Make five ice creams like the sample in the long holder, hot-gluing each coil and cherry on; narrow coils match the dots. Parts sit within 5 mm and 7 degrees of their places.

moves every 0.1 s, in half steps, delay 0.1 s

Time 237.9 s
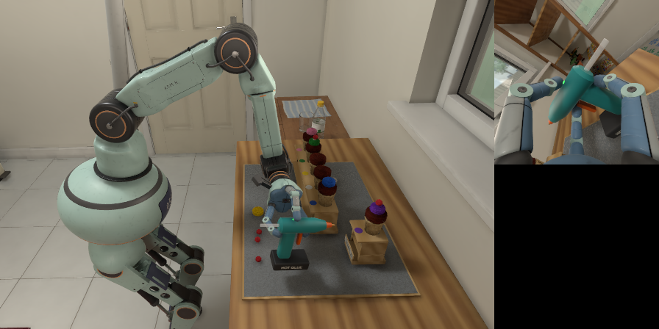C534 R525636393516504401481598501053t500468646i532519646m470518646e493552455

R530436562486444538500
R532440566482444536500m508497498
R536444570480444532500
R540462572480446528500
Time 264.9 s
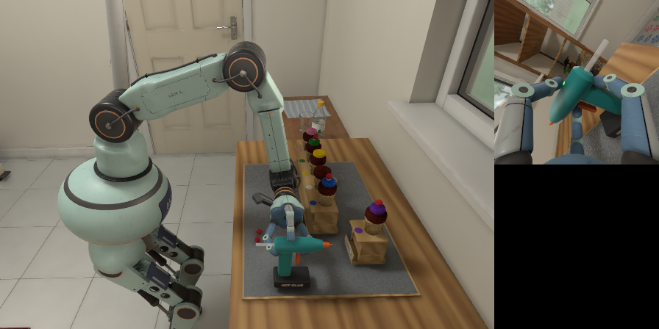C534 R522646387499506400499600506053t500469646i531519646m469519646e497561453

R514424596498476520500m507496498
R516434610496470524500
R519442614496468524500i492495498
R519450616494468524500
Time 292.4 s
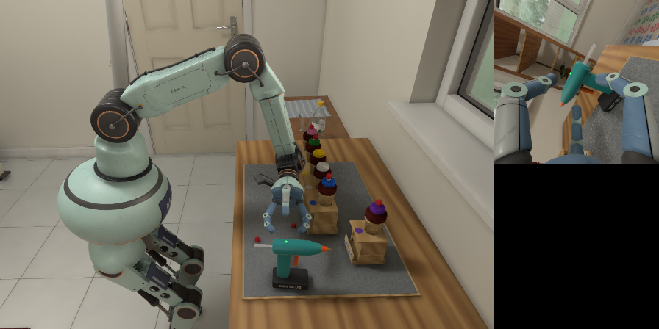C534 R522648403488508401505600508067t500459646i536521647m464521647e497562463

hold
hold
hold
hold
R498502488
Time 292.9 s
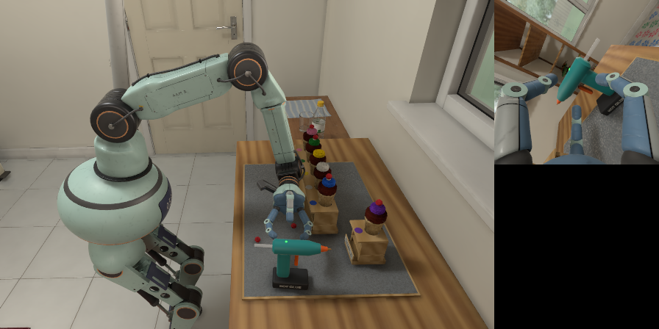C534 R523650401490505401501600505067t500459646i536521647m464521647e499566462

R496506474
R494510452
R492510438
R494506450
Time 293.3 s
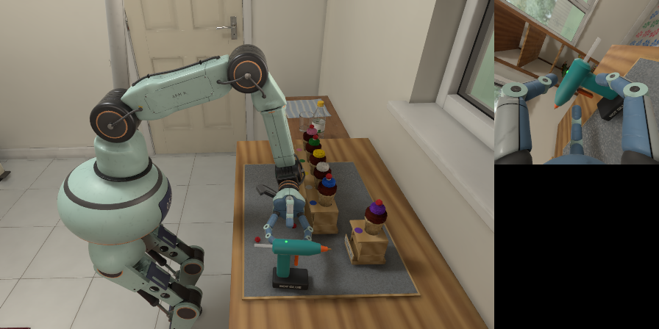C534 R522651395490505401501600505067t500459646i536521647m464521647e499567458

R496502470t500505500i496498500m505497500
R498500488
Rt500505500i496498500m505497500
Rt500505500i496498500m505497500
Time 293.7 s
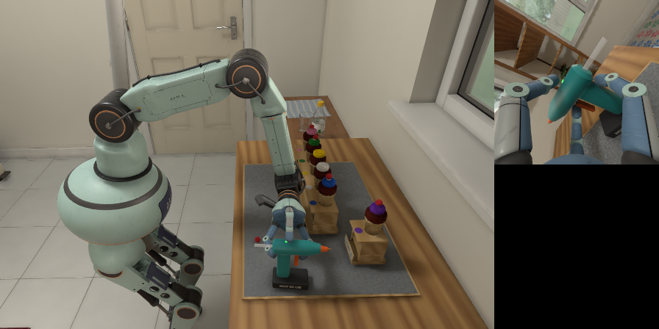C534 R521652387490505401501600505060t500462647i534519647m467519647e499567453

Rt500505500i499500500m501500500
Rt500505500i500501500
Rt500502499i496498499m505497498
Rt500504498i491495498m510494497
hold
R500492500t500505499m509496498
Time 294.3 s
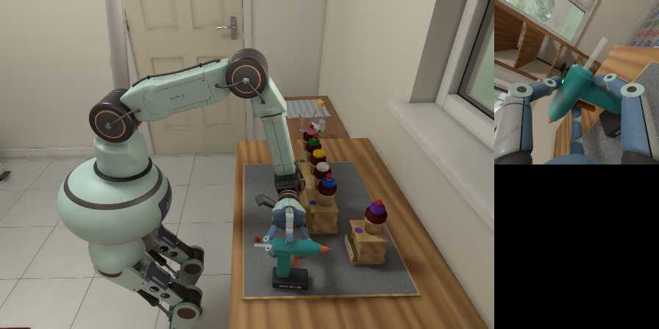C534 R521652387490505401501600505054t500467646i532518647m470517647e499567453

R502476504500498502500m508497498
R506440516498486510500i492496498m508496498
R512410532496470522500t500503499
R520402554494454532500
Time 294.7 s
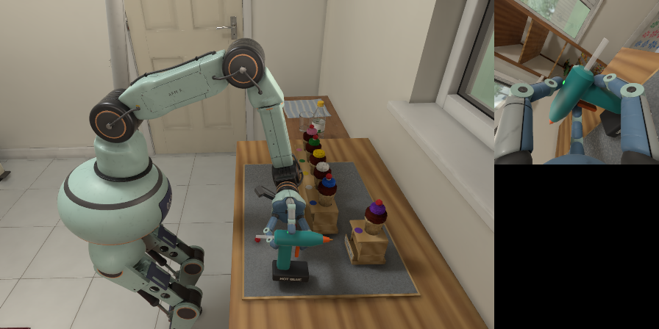C534 R523643390498504400495600504053t500469646i532519647m470518647e497561454

R526410574492442538500i491495498
R532424588488434542500
R536434596484432540500
R540444602480432534500
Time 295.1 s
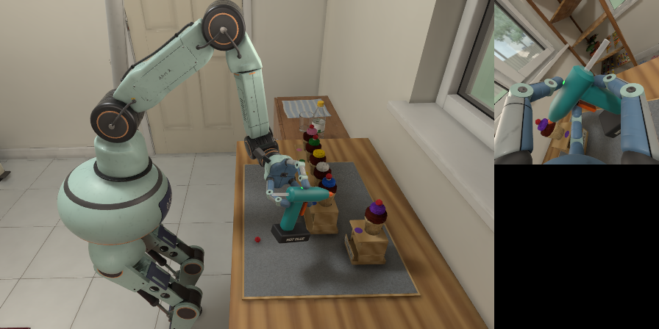C534 R530624407542503409467594487053t500469646i531519647m470517647e485540462

R544454608478434530500
R544478608478440526500
R540502596480450520500
R528516562488468512500
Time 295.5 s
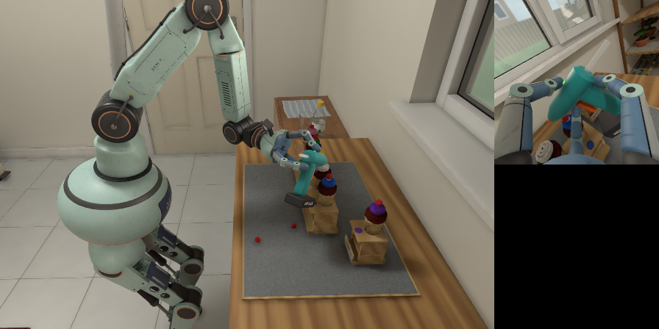C534 R540617431578503437461581456052t500468646i531519647m469517647e476530467

R514522526494486506500
R504516506i494495498m509498498
R500506500500498500500
R500500500
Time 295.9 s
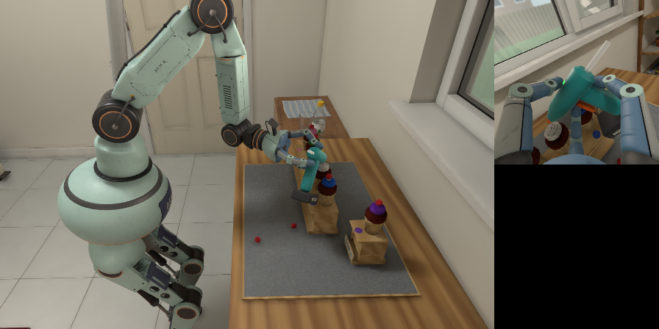C534 R543620438584504445463577448052t500468646i530519647m469517647e478532468

hold
Ri494494498m509498498
hold
hold
R500500498t500508498i487491495m515494495
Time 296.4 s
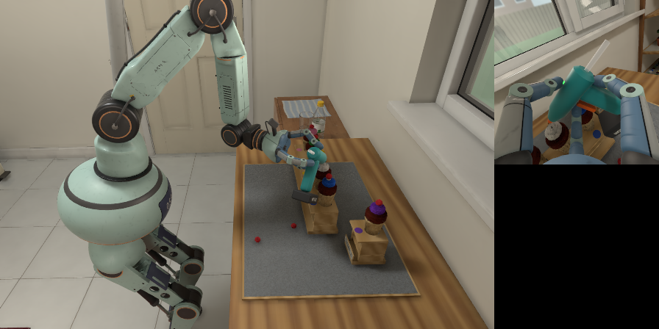C534 R543620438584504446463577449052t500469646i531518647m470517647e478532468

R498500496t500514495i479487491m524489491
Rt500517494i475485489m527487489
Rm525488490
Rm522488490
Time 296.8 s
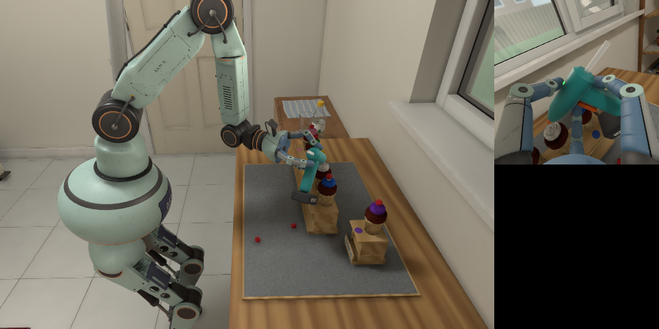C534 R542620437584504446463577449048t500470645i529518646m473516646e478532468

Ri477484490
Rt500514495i481486492m519490492
Rt500510497i486488495m515493495
Rt500508498i489490496m511495496
R500498500t500506498i491491497m509496497
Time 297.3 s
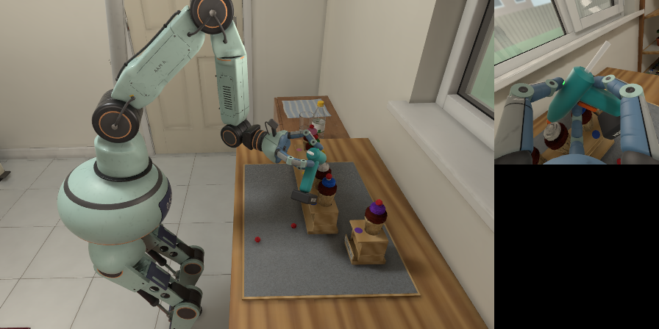C534 R542620437584504446463577449048t500470646i529518646m474516646e478532468

R500494500t500505498i492493497m508497497
R500488500t500504499i493494498m508497498
R500484502t500503499i494494498m508497498
R496486510500498500500t500502499i494495498m508497498
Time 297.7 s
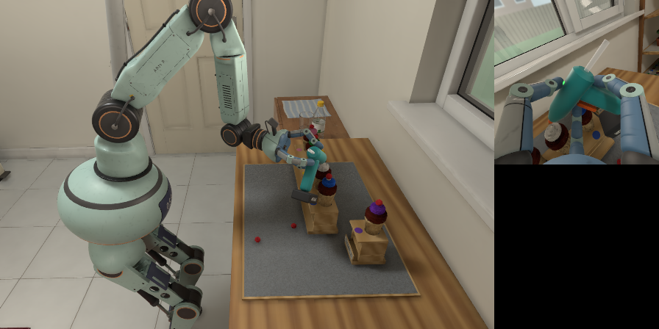C534 R542619437584504446463577449051t500469646i531518646m471517646e477531467

R490488522500496500500m507498498
R482484544498496500500i494496498
R480484562498498502500t500502500
R496502568498502502500
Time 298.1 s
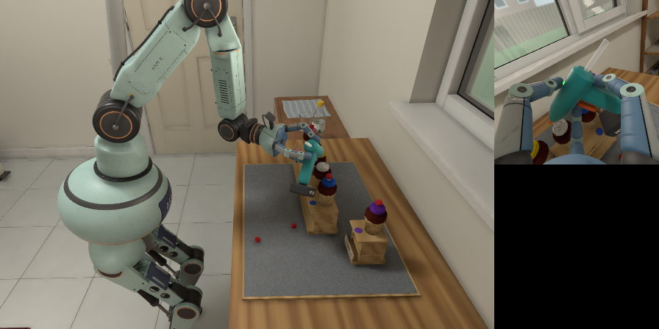C534 R540616442585504448464577448052t500469645i531518646m470518647e474528470

R516522562496504500500i495496499
R522526542m507498499
R516518522
R506508508
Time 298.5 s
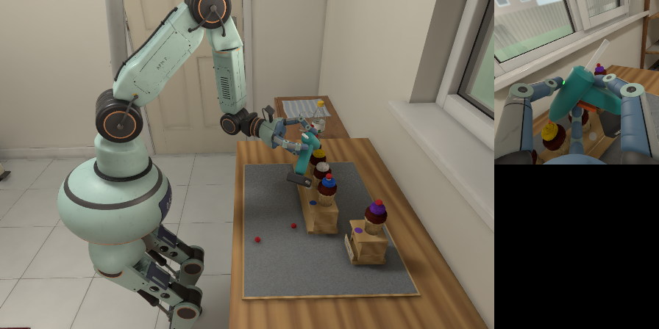C534 R542619455584504446462576447053t500469646i531518646m470518647e475532479

hold
R500500500500500500500
hold
hold
R500498500t500501500i494496499
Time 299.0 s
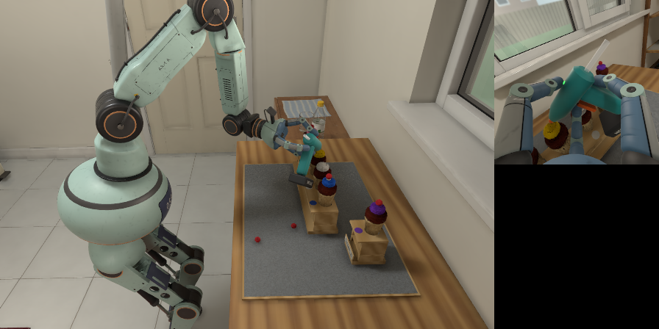C534 R543620456584504446463576447053t500469646i531518646m469518647e476533480

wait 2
R500498502
R502496504
R502496504
hold
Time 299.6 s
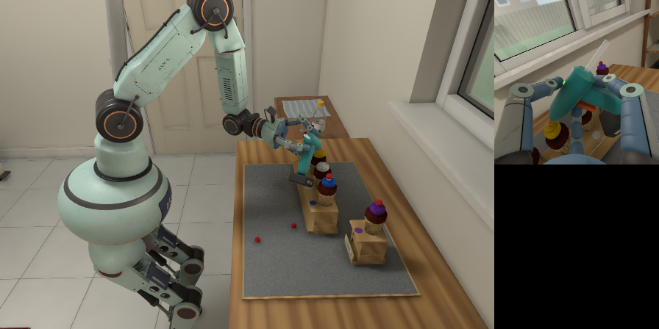C534 R543620457584504446463576447053t500468646i531518647m469518647e476533480

Ri495497498m508498498
hold
Rt500503499i492495498m511496497
Rt500509497i484490495m519492494
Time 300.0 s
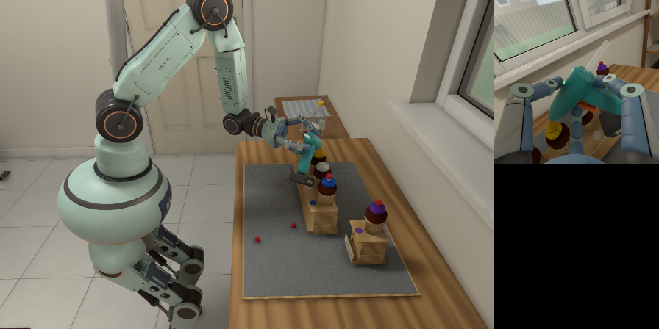C534 R543620457584504446463576447053t500469646i531519646m469518647e476533480

Rt500516494i476485490m527487489
Rt500517493i476485489m527487488
Rt500516494m524488489
Rm522489490
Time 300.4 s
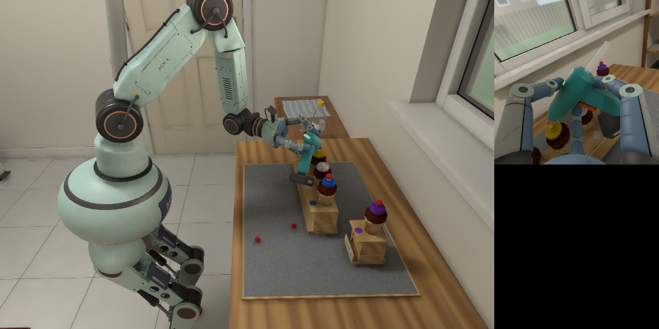C534 R543620457584504446463576447047t500470645i529518646m474516646e476533480

hold
Rt500514495i481486492m519490492
Rt500510497i485489495m515493495
Rt500507498i489490496m512495496
R500498500t500505499i491492497m509496497
R500494500t500504499i492493497m508497497
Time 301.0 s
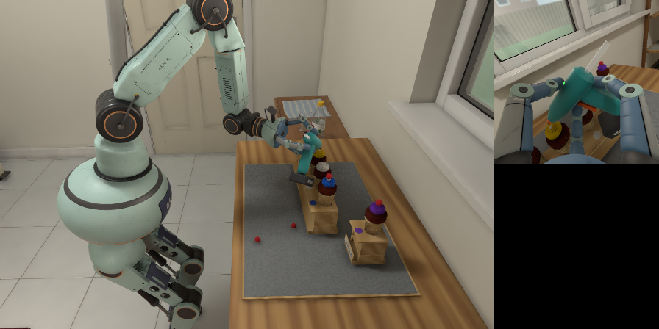C534 R543620457584504446463576447049t500470646i530518646m473517646e476533480

R500488500t500503499i493494498m508497498
R498484498i494495498m508498498
R494484484502506498500t500502499m508498498
R490488464506512494500m508498498
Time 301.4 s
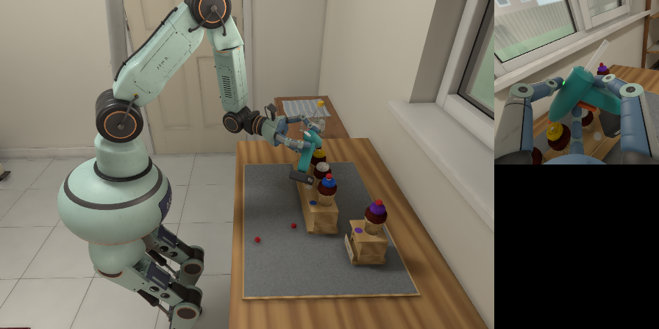C534 R543618457584504446463576447051t500469646i531518646m471517647e474531480

R480496428512524490500i494496498m507498498
R470502394516538486500t500502500
R465514380518546482500i495496499
R465526378520550478500t500501500
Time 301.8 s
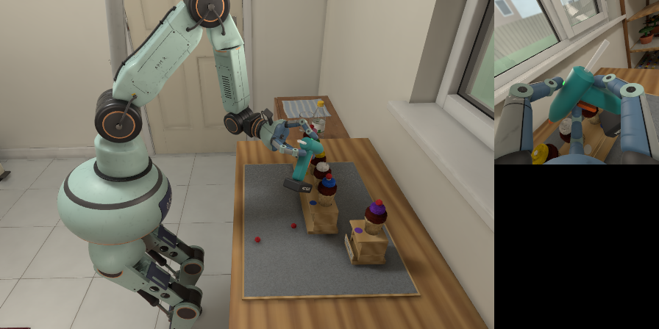C534 R538617441573504432460583461052t500469646i531518646m470518647e475530475

R465536380520554472500
R467544382520556468500m507498499
R469552386516554466500i494497499
R469562388512554464500
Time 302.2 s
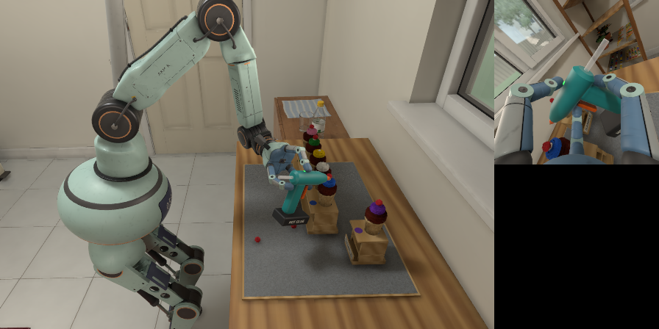C534 R531624414543505410468594490053t500469646i532518646m470518647e483538467

R472574400510550464500
R476584412506546468500i493497498m507496498
R484582440504532478500
R490570468502518488500i493498498
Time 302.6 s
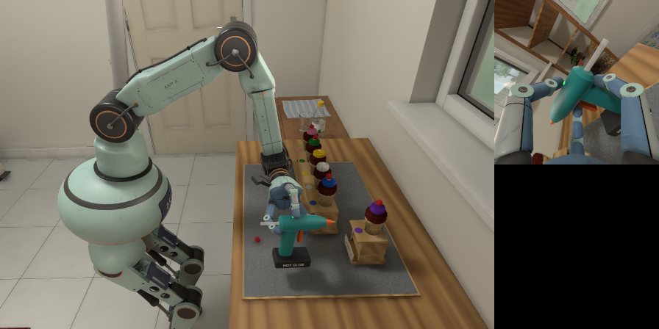C534 R524640391507505400494600505053t500469646i532518647m470519647e494554455

R494544490502508494500
R498520498i495498499m505497499
R500506502i498499500m502499500
Rt500499500i501500500m499501500
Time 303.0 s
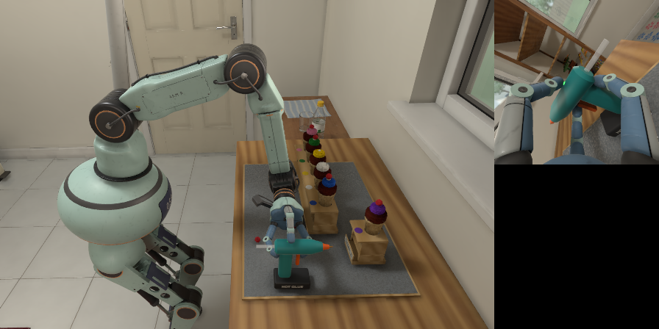C534 R522651387499506400500600506053t500469646i532518646m470518647e498564452

R502500502t500497500i502502500m498502500
Rt500495500i504503500m496503500
Rt500490500i506504499m493504499
Ri506504500m495502500
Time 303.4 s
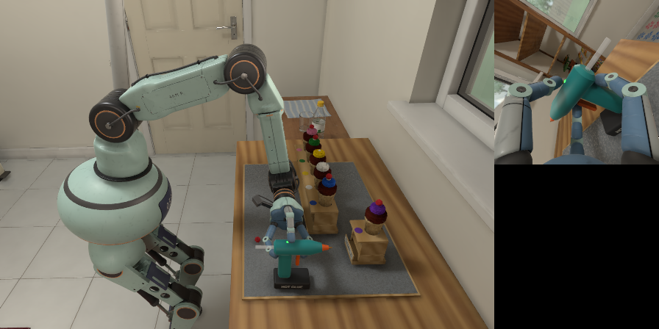C534 R522651387499506400500600506059t500466646i535520647m467520647e498564453

Ri501501500
hold
R498504500i498499500
R496506502
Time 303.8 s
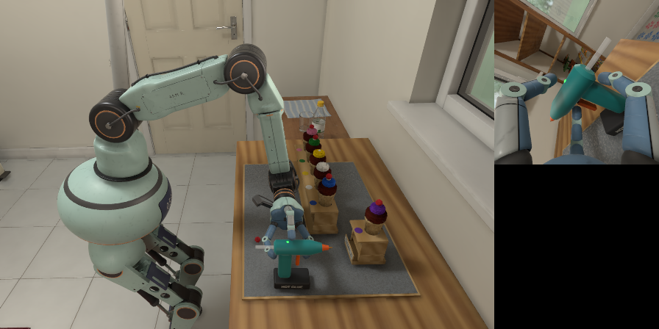C534 R522651387499506400500600506071t500458646i539522647m462522647e498564453

R498504512
R498500528502502500500
R496496548514510504500
R492494564530518508500
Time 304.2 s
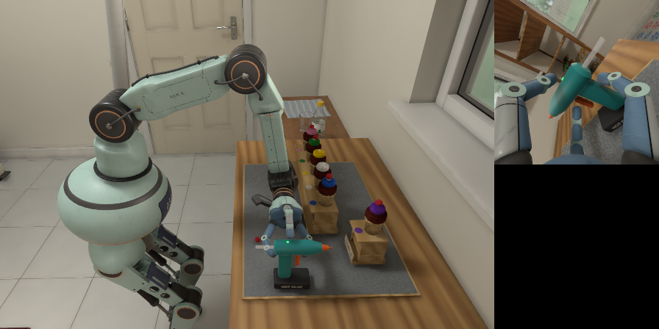C534 R522652390499507400500600507071t500458646i538522647m462522647e498565455

R484498560550526510500
R478504548566532510500t500505501i495497500m505497500
R478508538574532504500t500511501i490494500m511494500
R478510534578530498500t500512500i490494500m511493499
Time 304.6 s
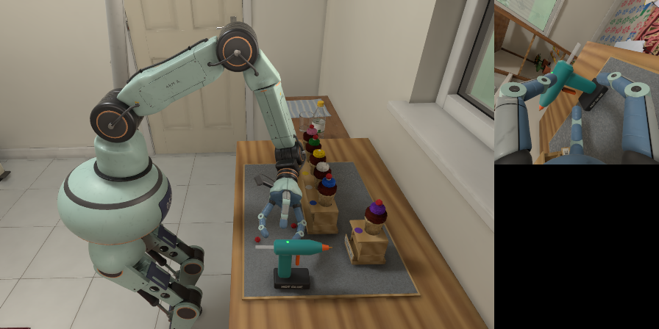C534 R518653403480539410497591540069t500459646i537521647m463521647e492551459

R476512530578526490500t500513500i489494500m511493500
R472514530578522482500t500511500i489494500m511494500
R470520532576520474500t500505500i494497500m505497500
R468526532572520466500t500504500i495497500m505497500
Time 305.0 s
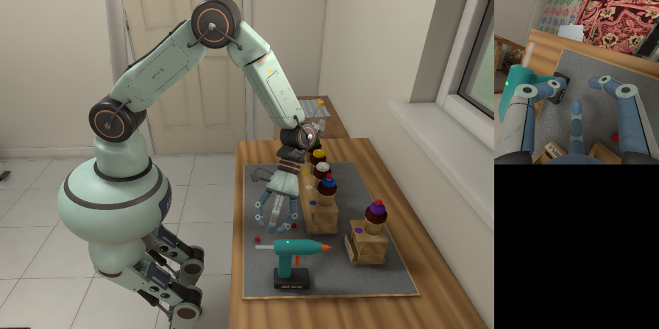C534 R512657411471582451513554583038t500475647i524514647m477513647e481535451

R468534534560518460500t500503499i497498499m504498499
R468540532546516460500t500506498i495497497m506496497
R476536522528514472500t500501500i499499500m501500500
R486526506512510484500t500499501
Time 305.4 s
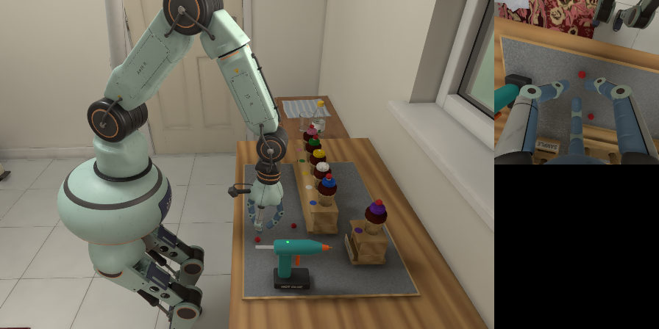C534 R506665420493600495532507594025t500480646i519511646m483510646e471527441

R492516502m498501501
hold
Rt500499500
hold
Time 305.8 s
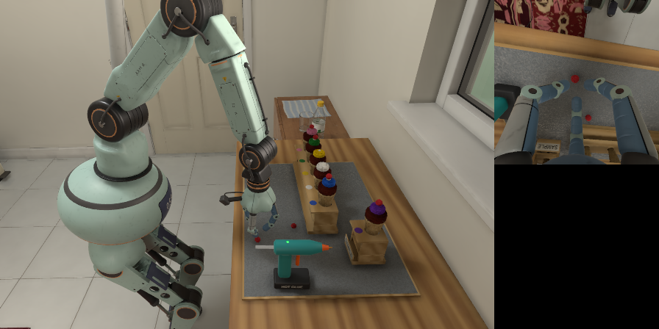C534 R504668421500600500536500593027t500479647i519511647m482511646e471528439

hold
R500508498
R500518496
R498532496
R498540498
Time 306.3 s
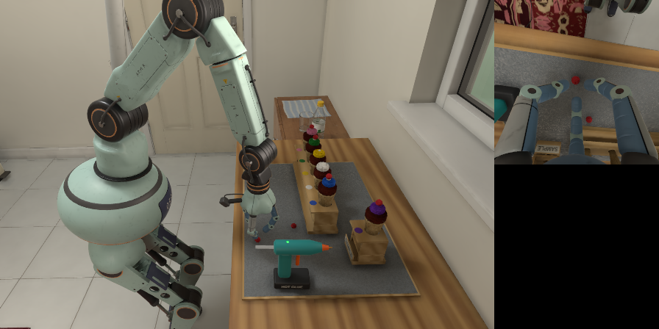C534 R504670421500600500536500593027t500478647i519511647m482511646e472529438

R500532500
R500518500t500505500i496498500m504498500
R500508500
Rt500505500i495498500m504498500
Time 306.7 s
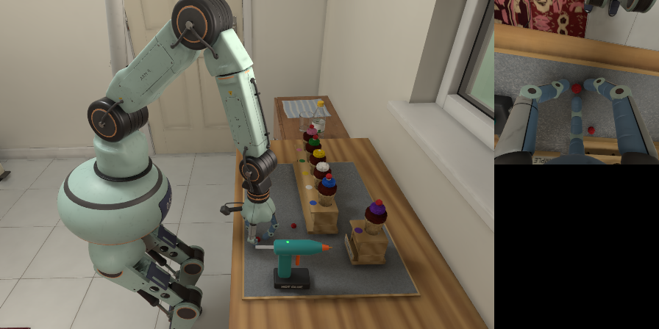C534 R504677421500600500536500593026t500479647i518510647m482510646e476534436

Rt500505500i495498500m504498500
Rt500505500i496497500m504498500
Rt500503500i495497500m504497500
Rt500503498i496497498m503498498
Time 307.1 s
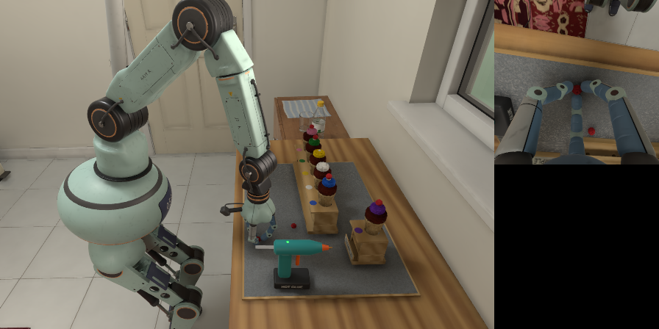C534 R504677421500600500536500593015t500485647i514508647m486508647e477534436

Rt500506496i492495495m507496495
Rt500509495i489493493m511494493
hold
R500498500i490494494
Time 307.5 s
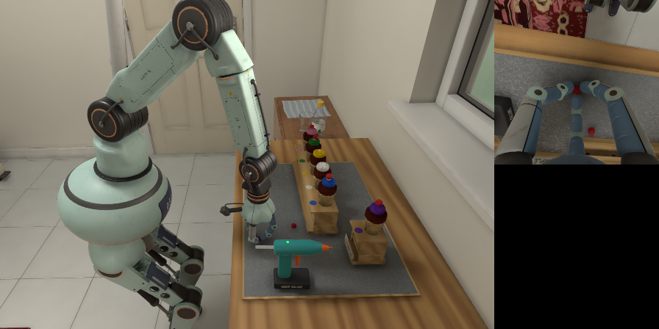C534 R504677421500600500536500593012t500486646i512507647m487507646e477534436

R502486502500500498500
R508468506
R528436518500500496500
R550410534502498496500
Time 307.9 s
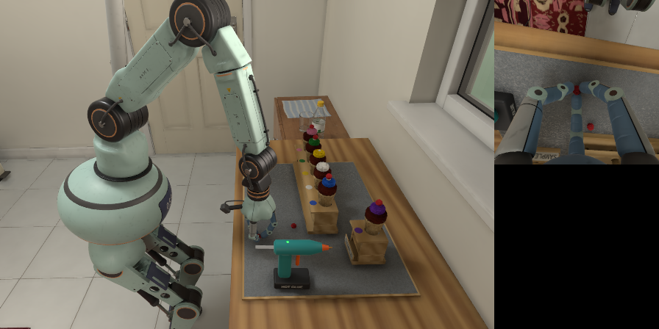C534 R505674421501600500536500593011t500487646i511507646m488507646e474531438

R570402546502498496500
R582406554504500498500
R588410558504500502500
R590414560502500504500
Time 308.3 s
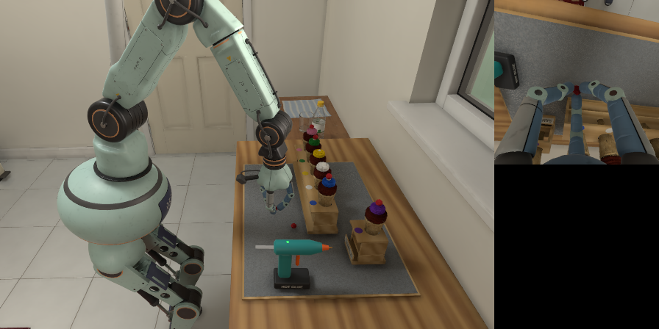C534 R519653431503600502536497593011t500487646i511507646m488507646e467522447

R592420562500500504500
R594426562
R598436564498502500500
R594448564
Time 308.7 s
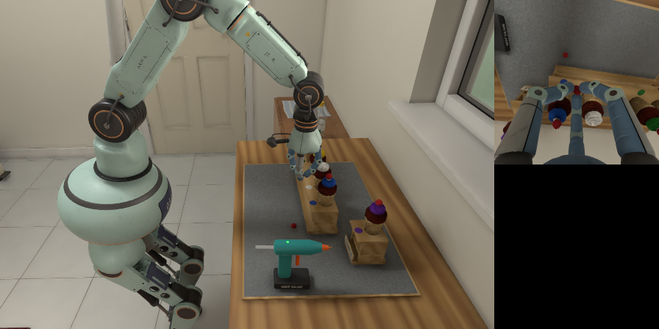C534 R539635445501600502536498593011t500487646i511507646m488507646e468523453

R568474548498500500500
R540496528
R518504512
hold
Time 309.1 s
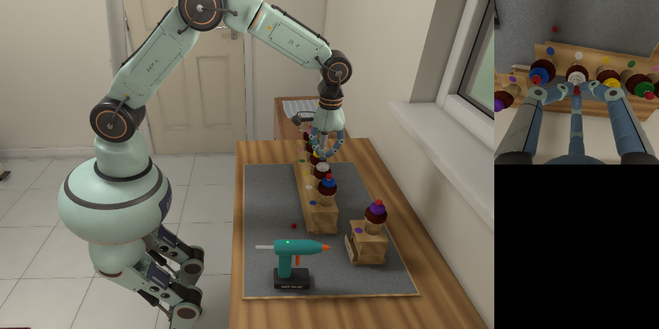C534 R554628455500600500536500593011t500487646i511507646m488507646e475529458

hold
hold
hold
R500506498
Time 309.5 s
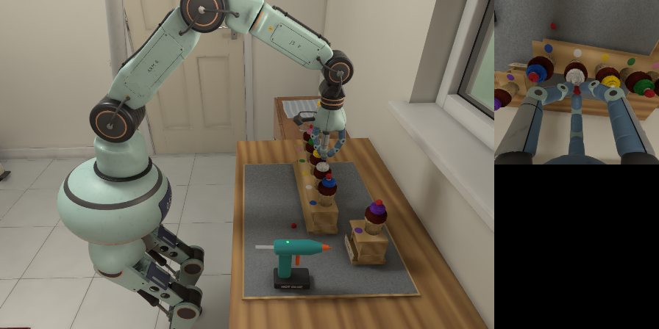C534 R555628456500600500536500593011t500487646i511507646m488507646e476529458

R498514496
R498520496
R498524498t500506497i493496496m507496496
R500520500t500502499i498499499m502498499
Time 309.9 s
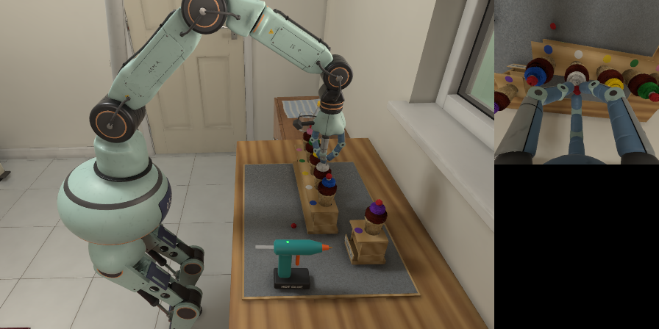C534 R554632455500600500536500593011t500487646i511507646m488507646e477530457

R500512500t500499500i501500500m499501500
R500504500t500497500i503501500m497502500
Rt500495500i504502500m496502500
Rt500493500i506503500m494503500
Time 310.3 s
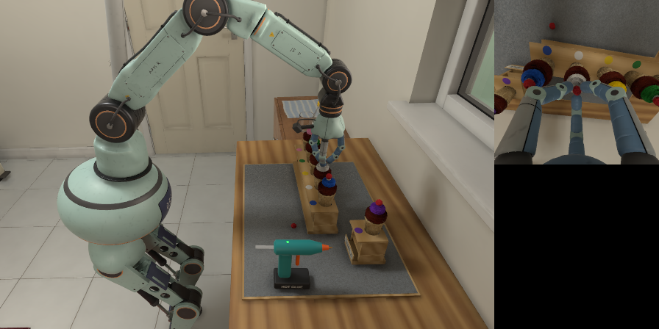C534 R554634455501600500536500593016t500484646i513508646m486508646e477531457

R500500500m497502500
Rm498501501
hold
R500498500
R500488500
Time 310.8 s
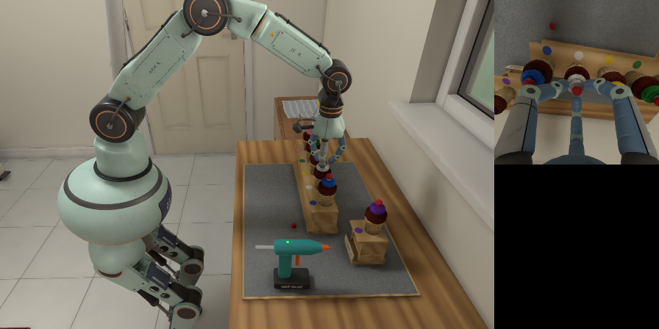C534 R554634455500600500536500593027t500478646i519511646m481511646e477531457

R498474498500502500500
R486452492500514496500
R470442482500528492500
R446480468500546494500
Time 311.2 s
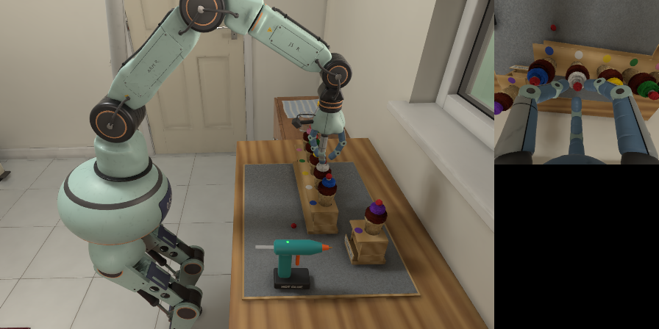C534 R553628454502600500541499591027t500478646i519511646m481510647e474527457

R432534458502562500500
R436572456502568504500
R448590460502570504500
R458602464502572504500
